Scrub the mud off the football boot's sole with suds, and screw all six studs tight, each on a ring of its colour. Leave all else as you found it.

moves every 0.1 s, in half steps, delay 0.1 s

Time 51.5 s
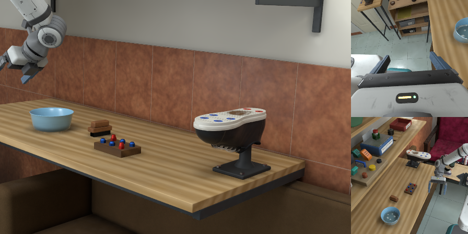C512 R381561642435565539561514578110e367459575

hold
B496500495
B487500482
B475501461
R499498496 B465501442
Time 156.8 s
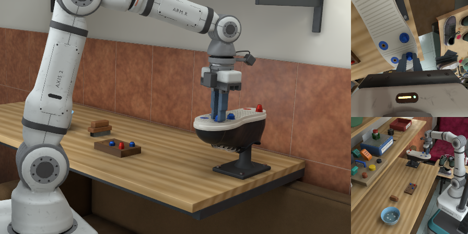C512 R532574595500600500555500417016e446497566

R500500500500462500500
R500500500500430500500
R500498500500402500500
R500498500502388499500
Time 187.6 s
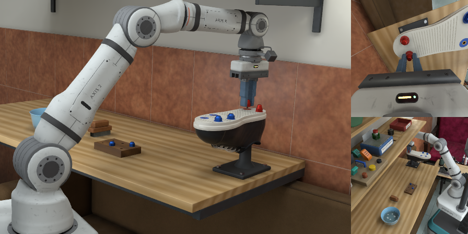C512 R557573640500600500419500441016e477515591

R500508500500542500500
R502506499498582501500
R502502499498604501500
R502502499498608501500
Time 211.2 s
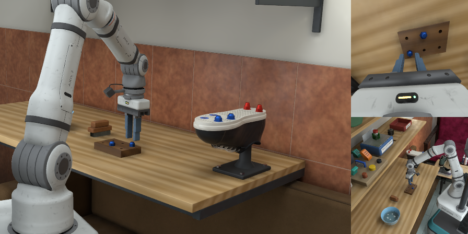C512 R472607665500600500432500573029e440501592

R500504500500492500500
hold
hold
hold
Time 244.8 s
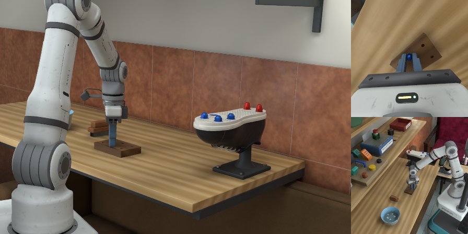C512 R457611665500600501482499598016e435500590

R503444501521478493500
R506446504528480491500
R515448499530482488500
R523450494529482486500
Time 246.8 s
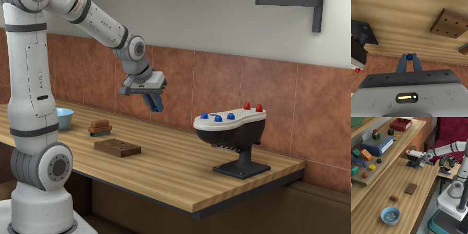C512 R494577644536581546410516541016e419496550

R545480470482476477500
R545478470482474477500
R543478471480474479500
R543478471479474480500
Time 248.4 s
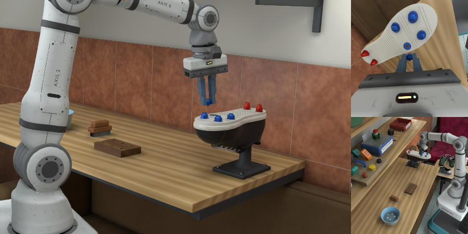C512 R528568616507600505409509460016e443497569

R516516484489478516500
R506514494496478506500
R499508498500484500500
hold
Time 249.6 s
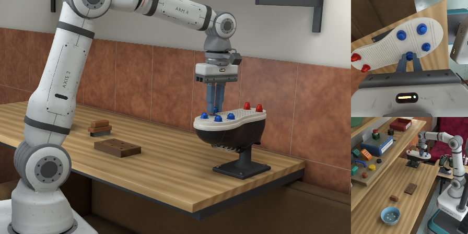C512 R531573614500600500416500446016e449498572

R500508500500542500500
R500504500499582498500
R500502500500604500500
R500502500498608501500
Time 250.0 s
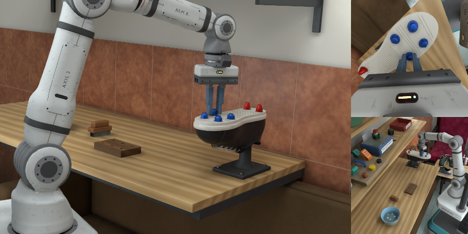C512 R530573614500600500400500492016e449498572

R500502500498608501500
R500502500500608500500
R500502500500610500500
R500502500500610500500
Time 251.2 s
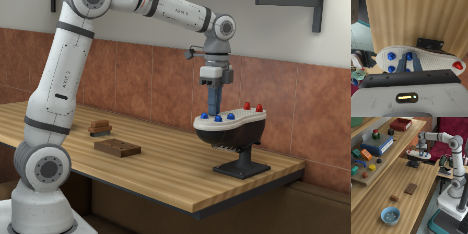C512 R530574614500600500564500577016e449498572

R500502500500608500500
R500502500500608500500
R500502500500610500500
R500502500500610500500
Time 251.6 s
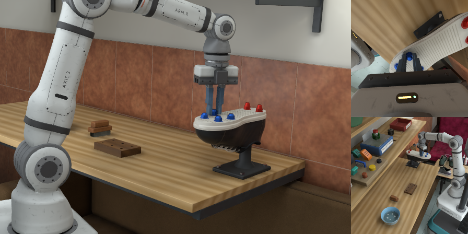C512 R530574614500600500600500509016e449498572

R500502500500608500500
R500502500500606500500
R500502500500592500500
R500502500500572500500
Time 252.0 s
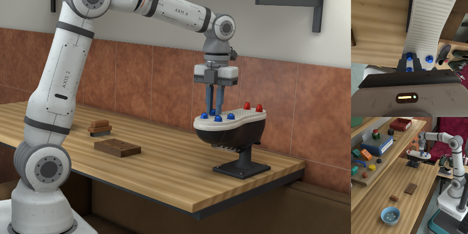C512 R530574614500600500580500440016e449498571

R500502500500540500500
hold
R500502500501504502500
hold
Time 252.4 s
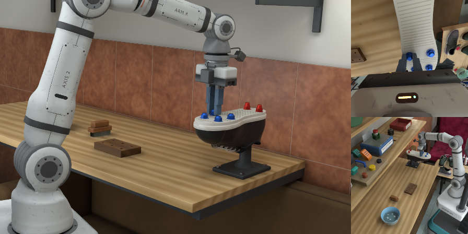C512 R530574614500600500568500427016e449498572

R500502500500500500500
R500502500500496500510
R500502500500484500500
R500500500500464500500
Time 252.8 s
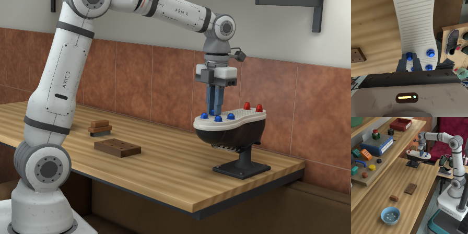C512 R531574614500600500571500430022e449498572

R500498500500432500500
R500498500500402500500
R500500500500388500500
R500500500500386500500
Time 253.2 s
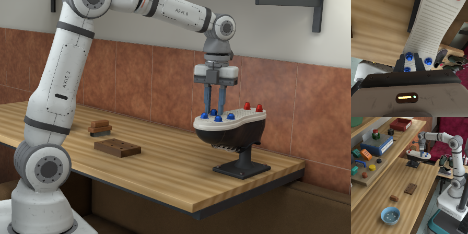C512 R531574614500600500599500485026e449498572

R500500500500386500500
R500500500500386500500
R500500500500386500500
R500498500500386500500
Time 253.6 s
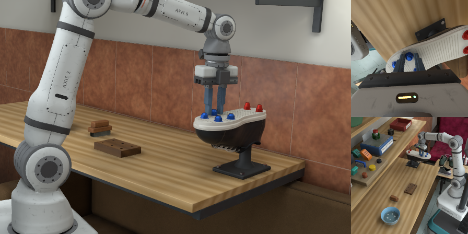C512 R531574614500600500578500563026e449498572

R500498500500384500500
R500500500501384502500
R499500498501386502500
R500500500500386500500
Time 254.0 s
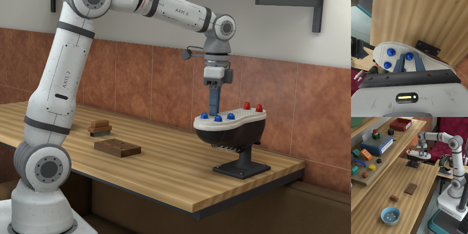C512 R531574614500600500505500600026e450498572

R500500500502386499500
R500500500500386500500
R499500498500386500500
R500500500500390500500
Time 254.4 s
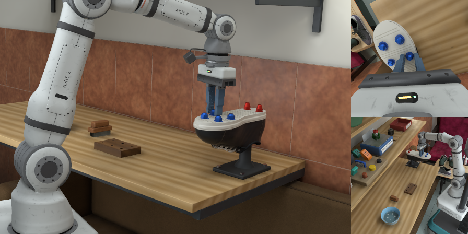C512 R531574614500600500429500571026e449498572

R500500500500416500500
R500500500500444500500
R500498500500458500500
R500498500500462500500
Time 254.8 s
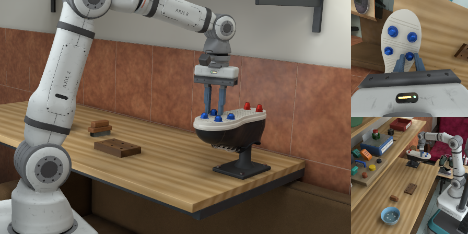C512 R531574614500600500404500529026e450498572

R500500500500464500500
R500500500500458500500
R500500500502432499500
R500500500502404499500
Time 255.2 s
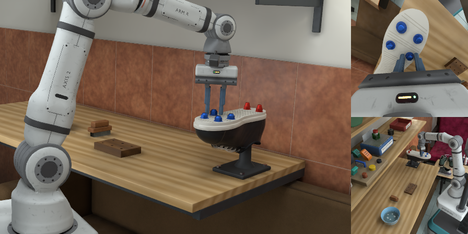C512 R531574614500600500400500494026e449498572

R500500500500390500500
R500500500500386500500
R500500500500384500500
R499498498500392500474
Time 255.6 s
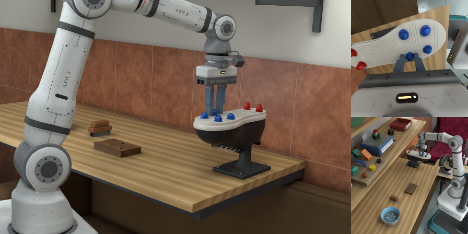C512 R531574614500600500437500423026e450498572

R500498500500424500500
R500500500500466500500
R500500500500528500500
R500500500500582500500
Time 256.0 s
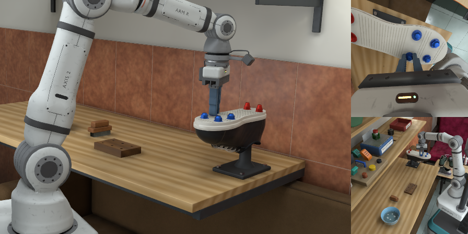C512 R531573614500600500458500409016e450498572

R500500500500610500500
R500500500500614500500
R500500500500614500500
R500500500500614500500
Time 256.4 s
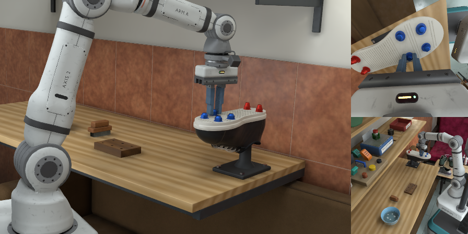C512 R531574614500600500405500468016e449498572

R500500500498614501500
R501500502498614501500
R501500502500614500500
R501500502500614500500
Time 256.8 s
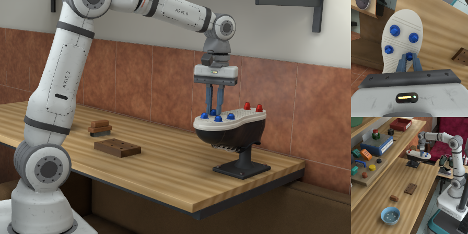C512 R530574614500600500412500548016e449498572

R501500502500614500500
R503500501500614500500
R502500499500616500500
R502500499500616500500
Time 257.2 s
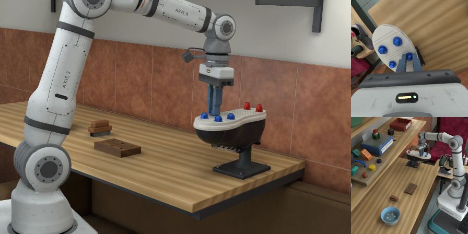C512 R530574614500600500477500597016e449498572

R502500499500614500500
R502500499500614500500
R502500499500614500500
R502500499498614501500
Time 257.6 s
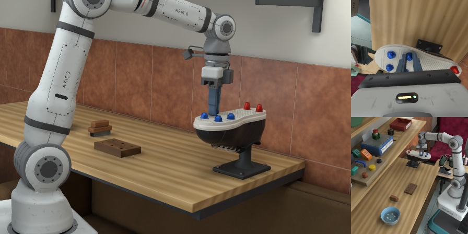C512 R530574614500600500556500583016e449498572

R502500499498614501500
R502500499500614500500
R502500499499614498500
R501500497497614499500
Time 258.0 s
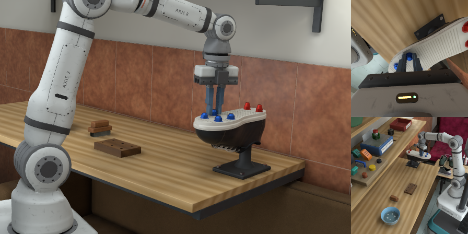C512 R530574614500600500599500514016e449498572

R501500497498614501500
R499500498500612500500
R499500498500596500500
R499500498498574501500
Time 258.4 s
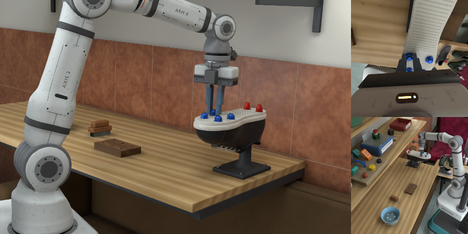C512 R531574614500600501580500440016e449498572

R499500498498542501500
R499500498500516500500
hold
hold
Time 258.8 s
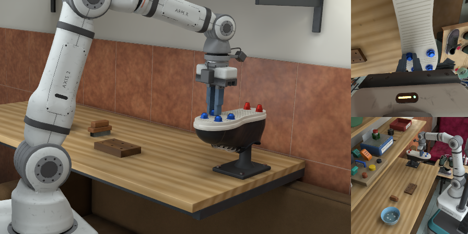C512 R531574614500600500567500426016e449498572

R499500498500482500510
R499500498500462500500
R499500498500430500500
R500500500500402500500
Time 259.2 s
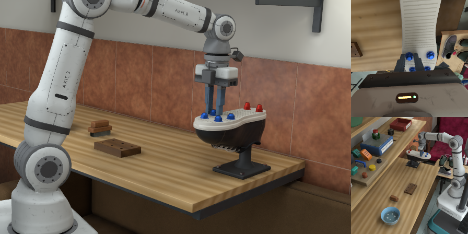C512 R531574614500600500585500447026e449498571

R500500500500388500500
R500500500500386500500
R500500500500384500500
R500500500500384500500
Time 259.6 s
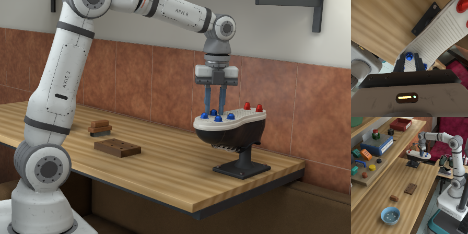C512 R531574614500600500596500526026e449498572

R500500500500386500500
R500500500500386500500
R500500500500386500500
R500500500500386500500
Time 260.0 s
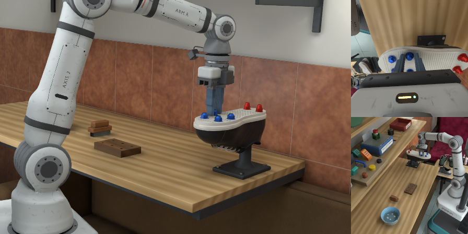C512 R531574614500600500545500589026e449498572

R500498500500386500500
R500498500500384500500
R500500500500384500500
R500500500500386500500
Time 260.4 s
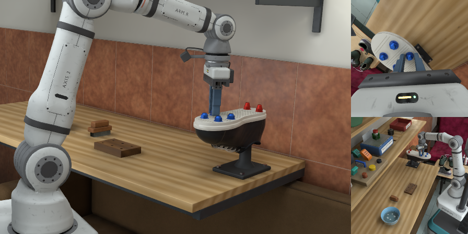C512 R531574614500600500464500593026e449498572

R500500500500386500500
R500500500500386500500
R498500501500386500500
R498500501500386500500
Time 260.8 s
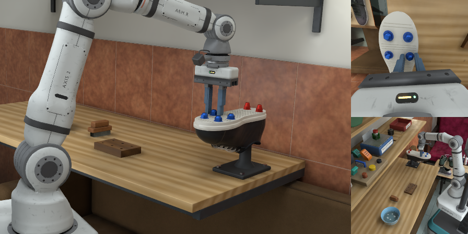C512 R531574614500600500407500536026e449498572

R500498500500386500500
R502498499500386500500
R500500500500384500500
R500500500500384500500
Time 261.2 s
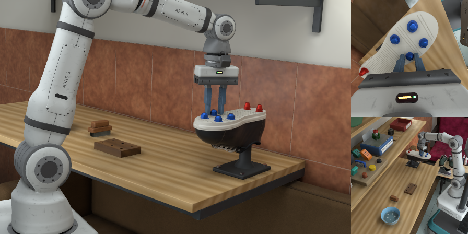C512 R531574614500600500411500455026e449498572

R500500500500386500500
R500500500500392500474
R500500500500422500500
hold
